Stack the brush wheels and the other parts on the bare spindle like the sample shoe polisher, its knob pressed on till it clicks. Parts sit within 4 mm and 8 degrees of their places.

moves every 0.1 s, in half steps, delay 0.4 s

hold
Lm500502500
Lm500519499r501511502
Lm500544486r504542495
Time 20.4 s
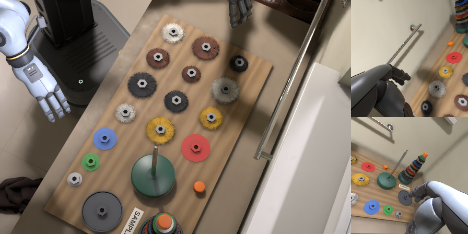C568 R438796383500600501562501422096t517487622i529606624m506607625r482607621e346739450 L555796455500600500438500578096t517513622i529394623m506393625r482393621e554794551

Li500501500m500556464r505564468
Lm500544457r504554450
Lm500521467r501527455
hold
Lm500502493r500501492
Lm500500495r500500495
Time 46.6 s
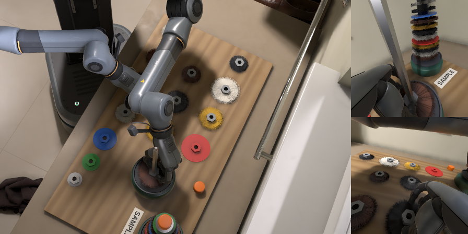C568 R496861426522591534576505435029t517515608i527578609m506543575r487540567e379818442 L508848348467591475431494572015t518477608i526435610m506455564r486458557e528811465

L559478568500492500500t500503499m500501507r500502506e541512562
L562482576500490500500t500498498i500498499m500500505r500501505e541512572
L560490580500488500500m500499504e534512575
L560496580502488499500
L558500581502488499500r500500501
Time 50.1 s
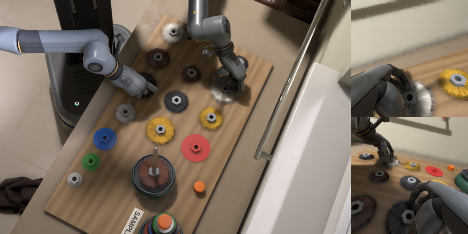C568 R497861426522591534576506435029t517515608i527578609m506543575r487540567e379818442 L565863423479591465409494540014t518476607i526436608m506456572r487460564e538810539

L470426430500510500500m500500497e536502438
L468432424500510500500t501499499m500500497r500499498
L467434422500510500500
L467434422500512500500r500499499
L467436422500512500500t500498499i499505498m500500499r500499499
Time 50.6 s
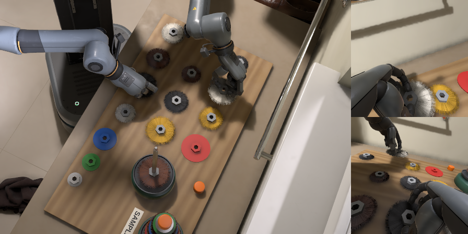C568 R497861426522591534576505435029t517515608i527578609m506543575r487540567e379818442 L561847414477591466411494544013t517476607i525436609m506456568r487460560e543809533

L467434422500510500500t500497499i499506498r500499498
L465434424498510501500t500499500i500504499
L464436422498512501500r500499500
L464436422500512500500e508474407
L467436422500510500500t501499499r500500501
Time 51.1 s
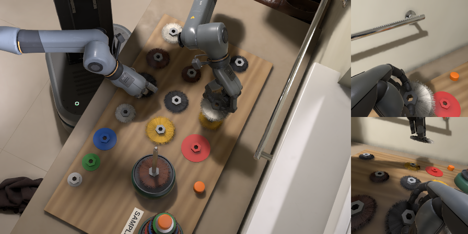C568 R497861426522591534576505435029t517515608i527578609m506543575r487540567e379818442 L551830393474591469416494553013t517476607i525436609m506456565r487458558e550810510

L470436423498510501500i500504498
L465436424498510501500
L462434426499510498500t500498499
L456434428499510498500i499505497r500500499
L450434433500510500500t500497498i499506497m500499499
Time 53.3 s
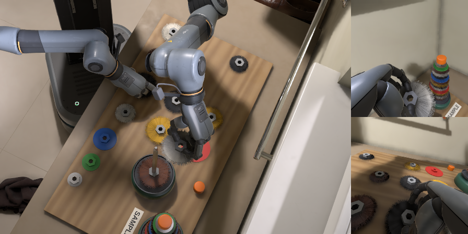C568 R497861426522591534576506435029t517515608i527578609m506543575r487540567e379818442 L523787347467591475430494571014t517476608i525437609m506455565r487458558e542788452

L451508502
L470508503
L486514501
L497518500
L501520502
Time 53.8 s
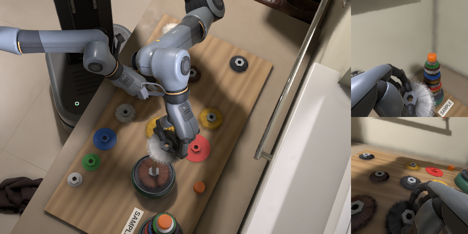C568 R496861426522591534576506435029t517515608i527578609m506543575r487540567e379819442 L512788347467591475430494571014t517476608i525437609m506455565r487458558e540789450

L501522502
L500522500
L500528500
L500552500
L502578499
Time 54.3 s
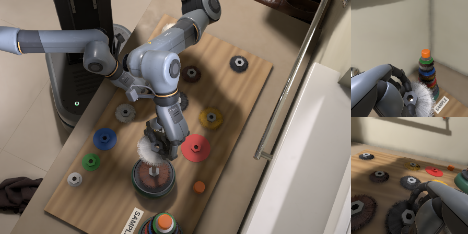C568 R497861426522591534576505435029t517515608i527578609m506543575r487540567e379818442 L508793348467591475430494572014t517476608i525437609m506455565r487458558e538791451

L504594499t501498499i500504498r500500501
L503600500i500505498e499530528
L503602500t501496498m500500499r500500499e498526527
L504600499i499506497e494526525
L504596499t500495498i499507497m500500498r500499498e491526522
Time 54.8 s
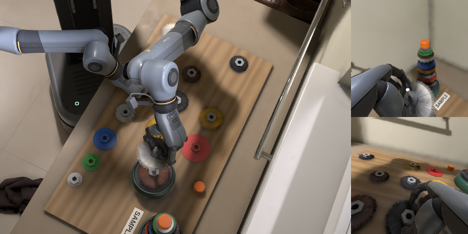C568 R496861426523591534576505435029t517515608i527578609m506543575r487540567e379818442 L508805348467591475431494572014t518476608i525437609m506455565r487458558e538797455

L506590498t500495497i499508496e490522517
L506570498
L506548498499498498500
L506526498
hold
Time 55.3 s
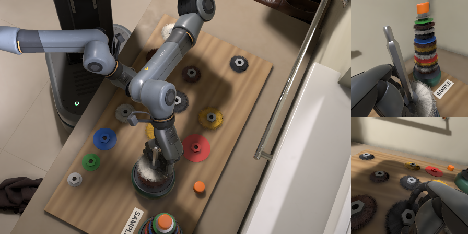C568 R496861426523591534576505435029t517515608i527578609m506543575r487540567e379818442 L508832348467591476431494572013t518475608i525437609m506455564r486458557e536804462

L506500498
hold
R502502499t500503500i500498500 L506500498t500496498i500506497
R500512500t500509500i499492500 L506502498t500499499i500502499
R498520501t500512500i499489500 L506504498t500501500i500499500
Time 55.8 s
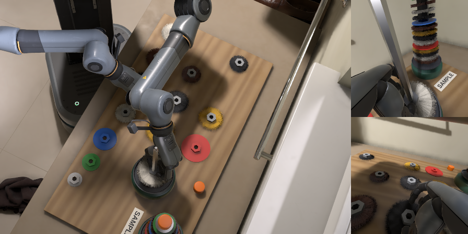C568 R496861426523591534576505435029t517515608i527578609m506543575r487540567e379818442 L507843348467591475431495572013t518475608i525437609m506455563r486457556e534807464

R498516501t500511500i499488500 Lt500502500
R500506500500502500500i499488499 Lt500502500i500498500
Rt500505500i500500499 L503500498t500502500i500497500
Rt500496500i500498499 L504498499t499506501i501493500m500500502r500501502
Rt500496498i500496497m500500498r500500498 L513490510t498511502i501488500m500501505r500501505
Rt500499499i499491497m500500497r500500497 L525482524t498512501m500502507r500501505
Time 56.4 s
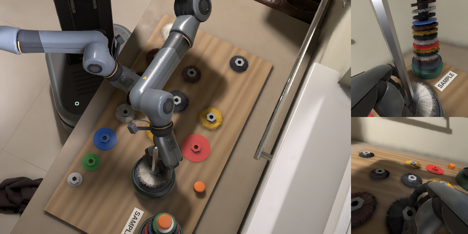C568 R496863426523591534576505435013t518526608i526567610m506543575r487540567e378819443 L508844348468591475430495572015t519477608i526436609m506455563r486457556e534807464

R500504500t500502499 L542478543t499504499m500501508r500501505
R500498500t500505499i499492497m500500497r500500497 L553478560t500498498m500500506r500501505
R498480494t500506499i499491497m500500497r500500497 L556480571m500499504r500501504e552500566
R497458482500502500500t500504499i499491497m500500497 L556484571t500497499r500501504
R493440460502506499500t500502499i499494498m500500497r500500497 L556488571m500500501
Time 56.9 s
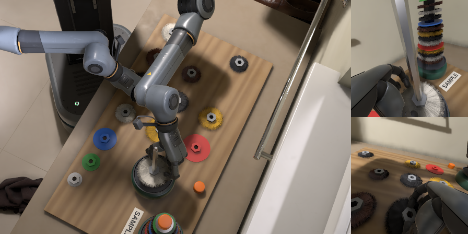C568 R496863426523591534575506434013t518524607i526564608m506544573r487540564e379819444 L512841351468591475430495571032t517489610i527424610m506457569r487458561e536807466

R489434438502508499500t501501499m500500497 L553490568m500500501
R486436425500510500500m500500497r500501498 L544490555
R486444418500510500500m500501498 L532492539502502499500
R488450414500510500500r500501499 L517496520
R487452412500512500500
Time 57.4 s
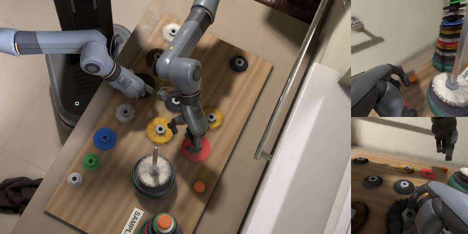C568 R495854420524591534573506432012t517525608i525564609m506544568r487540560e378817440 L528837371468591475430495571029t517485608i527423609m506456574r487460567e549808485

R487452412500512500500
R485450414498512501500
R485450414498512501500e506466461
R485452414500510500500 L500498500
R485452414500510500500
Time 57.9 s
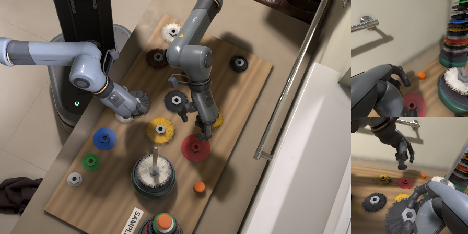C568 R492839396527591531566506425013t518525608i525564609m506545566r487541559e378811430 L533836378468591475431495572029t517485608i527423609m506456575r487460567e553807495

R485450414500512500500
R488450414500512500500
R491452414500512500500
R495452414497512500500
R500452413497512500500
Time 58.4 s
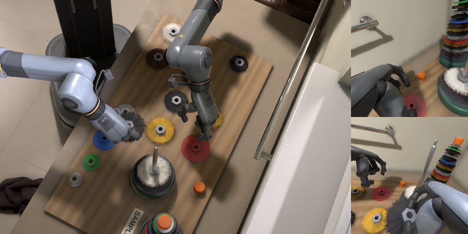C568 R488826372530591528558506418013t518525608i525564609m506545566r487541559e380802420 L533835378468591476431495572029t517485608i527423609m506456575r487460567e553807494

R508452414500512500500r500501500
R515448416500512500500t500503498m500500499r500501499
R525444426498512501500t500504498i499493497
R534438435498512501500i499492497m500500498r500501498
R548434457499512498500t501505498i499491496
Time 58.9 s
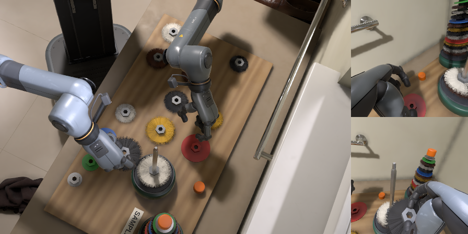C568 R486813347533591524548506413013t518525608i525564609m506545566r487541559e388792411 L533835378468591476431495572029t517485608i527423609m506456575r487460567e553807494

R554432482497512500500
R545444506497508500500t501505497
R530460520500504500500t501504497i499492496
R514480515500502500500t501503498
Rt501501499i500495498
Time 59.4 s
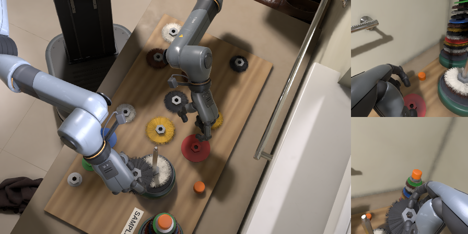C568 R496796330536591521538506408012t517525608i525564610m506545564r486543557e404777403 L533835378468591476431495572029t517485608i527423609m506456575r487460567e553807494

Rm500500501r500500501
R500500500
Rr500499502
hold
hold
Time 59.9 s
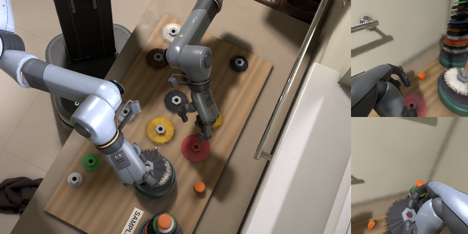C568 R501789333536591520536506407012t518525608i525564610m506545564r486543556e410772403 L533835378468591476431495572029t517485608i527423609m506456575r487460567e553807494

R501498502
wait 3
R505500516
R511502534e488512501
R517504550e487516502
R520504557
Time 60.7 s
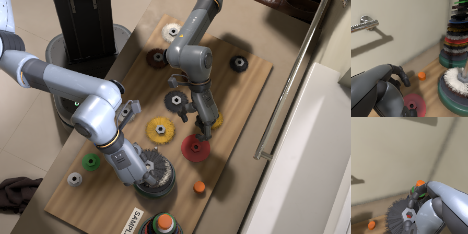C568 R502789333536591520536506407012t518525608i525564610m506545565r487542558e410772403 L533835378468591476431495572029t517485608i527423609m506456575r487460567e553807494

R516506548
R510506530
R505512514
R502516503
R500518500
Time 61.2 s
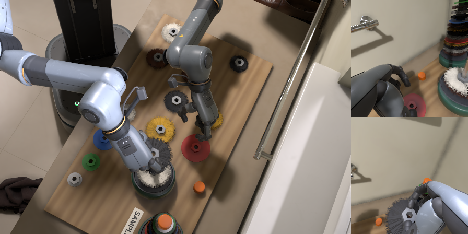C568 R505790343536591519536506407012t518525608i525564610m506545565r487542558e408776403 L533835378468591476431495572029t517485608i527423609m506456575r487460567e553807494

R500520500
R500522500
R500526500
R500546500
R502568499
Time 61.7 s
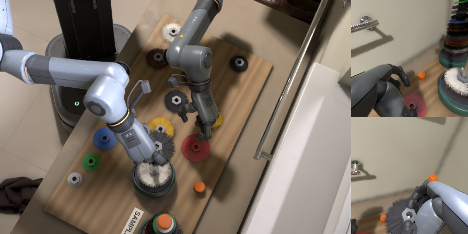C568 R507793347536591520536506407012t518525608i525564610m506545565r487542558e407779404 L533835378468591476431495572029t517485608i527423609m506456575r487460567e553807494

R500584497
R499592498
R502598499m500500501
R502596499e498528517
R502590499t500502498i500495497
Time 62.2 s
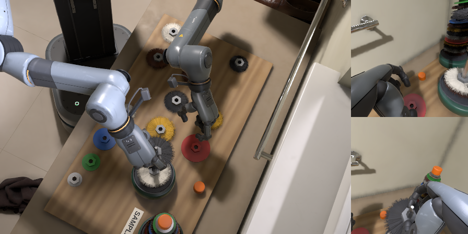C568 R507804347536591520536506407012t518525608i525564610m506545565r487542558e407784407 L533835378468591476431495572029t517485608i527423609m506456575r487460567e553807494

R500582497
R502564499i500495498 L501500502
R502544499
R502522499
hold
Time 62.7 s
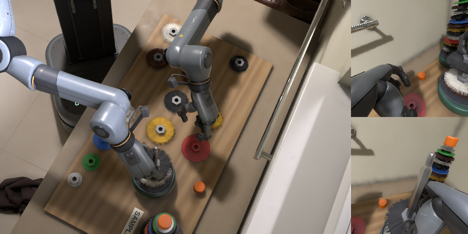C568 R507830347536591520536506407013t518525608i525564610m506545566r487542558e406793411 L533835378468591476431495572029t517485608i527423609m506456575r487460567e553807494

R499500498t500503498i499494497m500500499r500501499 L499502498
Rt500504498i499493497m500500498
Ri499494498m500500499
R502502499t500501499i500498499r500499500
Rt500499500i500501500m500500501r500499501
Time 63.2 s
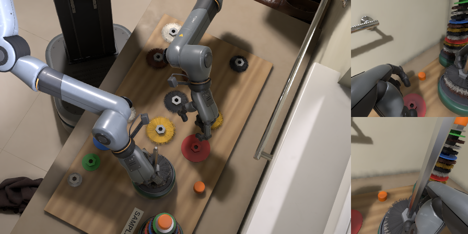C568 R507840347536591520536506407013t517525608i525563610m506545566r487542558e408796414 L533835378468591475431495572029t517485608i527423609m506456575r487460567e553807494

R500502497t500498500 L502500499
Rt500497500i500502500m500500501
Rt500497500i500503500
R497500500t500494500i501507500m500500502r500500501
R482490493500498500500t500488503i501513500m500499505r500499504
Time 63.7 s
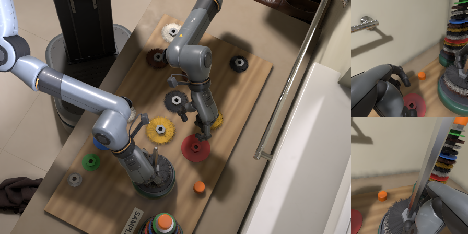C568 R507841347536591520536506407013t517525608i525564610m506545565r487542558e408796414 L533835378468591475431495572029t517485608i527423609m506456575r487460567e553807494

R461478484500492500500t500488503i501512499m500499507r500499505
R434472482500482500500t500496501i501507499m500500506r500499505
R415476486500472500500t500502498m500500505r500499504
R413484498500466500500t500505498i500499500r500500503
R420494513500464500500r500500502e429486496
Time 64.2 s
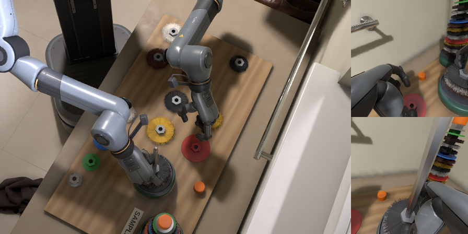C568 R505840346536591520536506407024t517517608i526571610m506544567r487542560e406796413 L534835378468591476431495572029t517485608i527423609m506456575r487460567e553807494

R420502527501464502500
R421504534501468502500
R429502528502476499500
R443500518503486500500
R468500507
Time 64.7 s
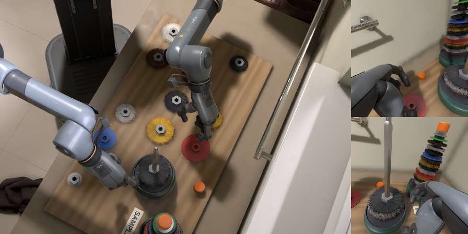C568 R484835345530591527559505419029t517515608i527578609m506544575r487540566e388793411 L533835378468591476431495572029t517485608i527423609m506456575r487460567e553807494

R491500502
hold
R503500500500500500500 L501500502
L497502502500498500500
R498500501 L482516506500494500500
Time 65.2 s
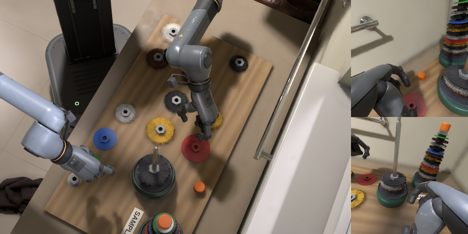C568 R468836351524591533572506431029t517515608i527577609m506544575r487540566e375792414 L533835378468591476431495572029t517485608i527423609m506456575r487460567e553807494

L467530512500490500500
L457536520500480500500
L454536522500470500500
L457532520500464500500e456530498
L460528517500464500500
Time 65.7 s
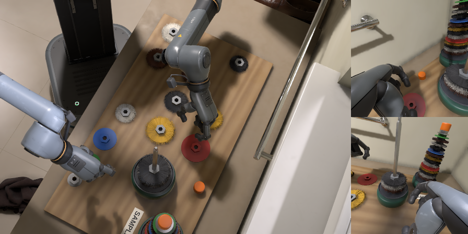C568 R468836351524591533572506431029t517515608i527577609m506544575r487540566e375792414 L532837378468591475429495570029t517485608i527423609m506456575r487460567e552808495

L462526516500466500500
R500500500 L465528516500466500500
L466534515500464500500
L466542515503466500500
L473546510503474500500
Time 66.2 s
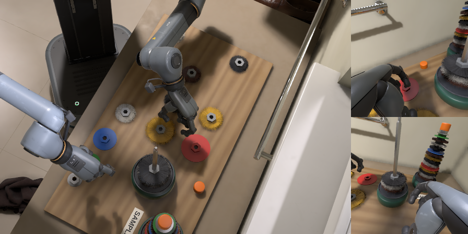C568 R468836351524591533572506431029t517515608i527577609m506544575r487540566e375792414 L521845383476591467413495549029t517485608i527423609m506456575r487460567e541816495

L485546506500484500500e479508496
L494530505
hold
L500500500500500500500
hold
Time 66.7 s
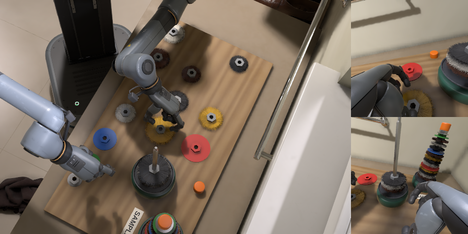C568 R468836351524591533572506431029t517515608i527577609m506544575r487540566e375792414 L512855387487591462402494520029t517485608i527423609m506456575r487460567e528822493

L499502498t500497500i500502500
L500514500t500492500i499507500
L500524500500502500500t500488500i499511500
L500520500t500489500i499512500
Li499512499
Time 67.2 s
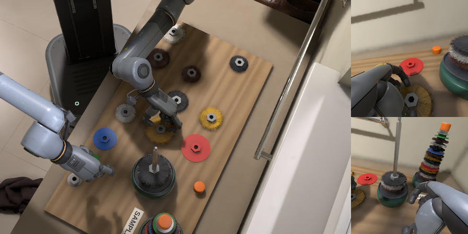C568 R468836351524591533572506431029t517515608i527577609m506544575r487540566e375792414 L511859387488591461402494517029t517485608i527423609m506456575r487460567e527823493

L500504500t500495500i500500499
Lt500506499i500502498
Lt500503499i500505497m500500498r500500498
Lt500501499i499509497m500500497r500500497
Lt500498499
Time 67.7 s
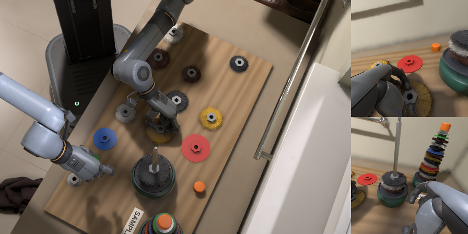C568 R468835351524591533572506431029t517515608i527577609m506544575r487540566e375792414 L511863387488591461402494517012t517474608i526434610m506456575r487460567e527823493

L500498500t500494499i499508497m500500497r500500497
L502478499i499509497m500500497r500500497
L504450492500504500500t500496499i499508497m500500497
L513426480500510500500t501498499i500506498m500500497r500500497e520488480
L522414469500514500500t501499499m500500497r500500497e530482470
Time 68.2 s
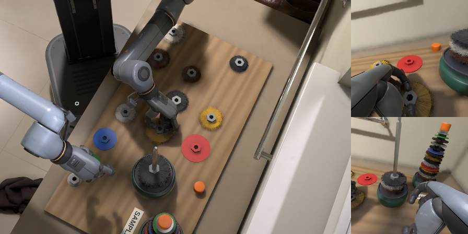C568 R468836351524591533572506431029t517515608i527577609m506544575r487540566e375792414 L511863387488591461402494517013t518476607i526436608m506456572r487460564e527823493

L529412458500518500500m500500497e530478463
L531414452500522500500r500499498e530476460
L532416449500522500500e529472456
L530416447500522500500e527468452
L529416446500524500500e526464451
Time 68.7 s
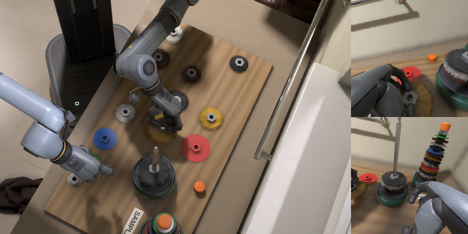C568 R468836351524591533572506431029t517515608i527577609m506544575r487540566e375792414 L514849383485591462403494524013t517475608i525436609m506456568r487460560e530821489

L528418444498524501500e524460449
L528418444498522501500
L529420446500522500500r500499500
L525418446499522498500
L516416445497522500500
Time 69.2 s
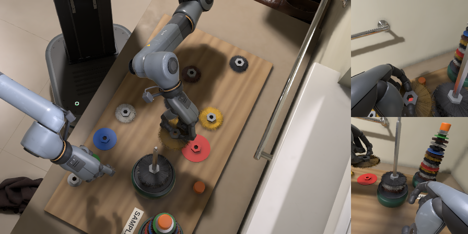C568 R468836351524591533572506431029t517515608i527577609m506544575r487540566e375792414 L522826369478591466410494544013t517475608i525436609m506456566r487459558e538812476

L499414448498522501500
L482416456500522500500t500497498i499507497m500499499r500500499
L470432473500514500500t500498499i499506498m500499498
L466452488500508500500t500499499i499505498m500500499
L478476497e499486488
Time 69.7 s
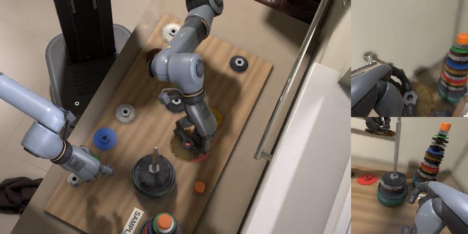C568 R468836351524591533572506431029t517515608i527577609m506544575r487540566e375792414 L529803353471591472422494562013t517475608i525436609m506456566r487458558e542799462

Lm500500501r500500501
Lm500500501
hold
L498500501
L484500502
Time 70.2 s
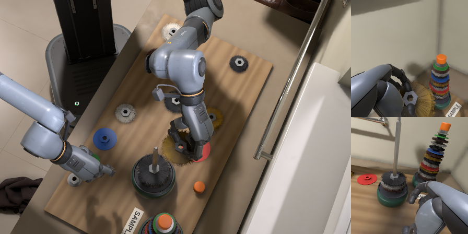C568 R467836351524591533572506431029t517515608i527577609m506544575r487540566e375792414 L522788347468592476430494571013t517475608i525437610m506456565r487458557e540790451

L465502504
L447504502500498500500
L440506503
L451506502
L470510503
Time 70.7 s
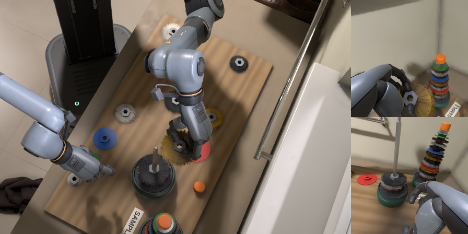C568 R468836351524591533572506431029t517515608i527577609m506544575r487540566e375792414 L521788347468591476430494571013t517476608i525437609m506456566r487458558e540790451

L487514502
L497520502
L500522500
L500522500
L502526499
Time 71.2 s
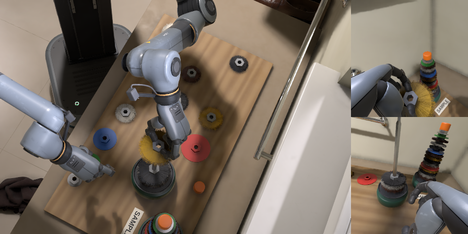C568 R467836351524591533572506431029t517515608i527577609m506544575r487540566e375792414 L508790347468591475429494571013t517476608i525437609m506456566r487458558e535792449

L502534499
L503562500t501498499
L502588499e503530530
L503600498e502532533
L504602499e498532531
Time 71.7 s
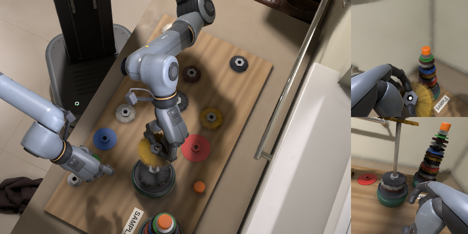C568 R468836351524591533572506431029t517515608i527577609m506544575r487540566e375792414 L508796347468591475430494571013t517476608i525437609m506456566r487458558e535795451

L503602498t500497498e494530529
L503596498t500496498i499506497m500500499r500500499e492526523
R502500499 L504576499e494520519
L504552499t500495498i499507497m500500498e494512512
L504526499t500494497i499508496r500499499e498504507
